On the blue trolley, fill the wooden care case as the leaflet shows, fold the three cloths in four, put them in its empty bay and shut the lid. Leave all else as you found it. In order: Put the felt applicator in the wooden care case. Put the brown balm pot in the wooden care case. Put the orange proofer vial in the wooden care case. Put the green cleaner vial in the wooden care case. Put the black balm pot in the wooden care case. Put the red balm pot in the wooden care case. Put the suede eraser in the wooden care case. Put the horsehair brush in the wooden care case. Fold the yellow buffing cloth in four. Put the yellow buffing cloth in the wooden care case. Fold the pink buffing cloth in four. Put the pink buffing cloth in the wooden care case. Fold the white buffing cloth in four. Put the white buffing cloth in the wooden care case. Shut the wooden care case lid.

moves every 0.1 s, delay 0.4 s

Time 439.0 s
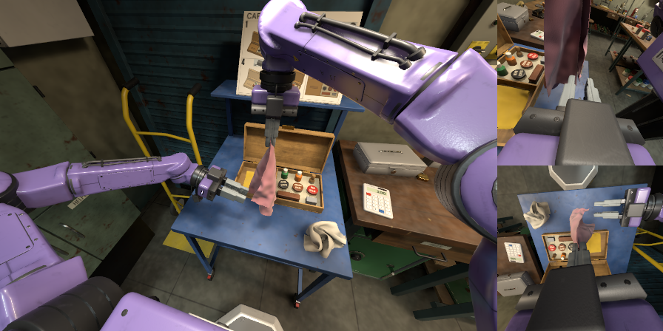C544 R513563335499599490401500514002e557526271 L498602324592528473474493404021e383561291

L503501500500500500503
L507502499
L512503498
L516504497
L517505496
L517505495
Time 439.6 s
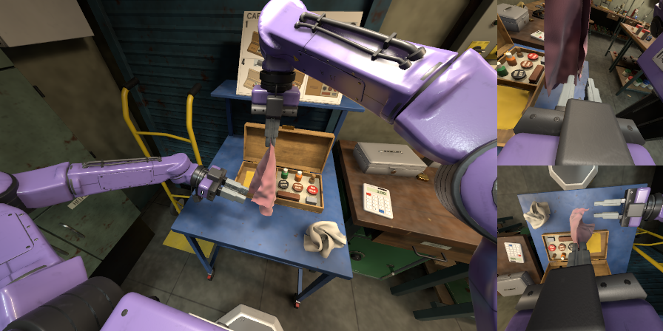C544 R513563335499599490401500514002e557526271 L498602324592527473474493404024e384561292

L515505495
L512504496500500500494
L509502497
hold
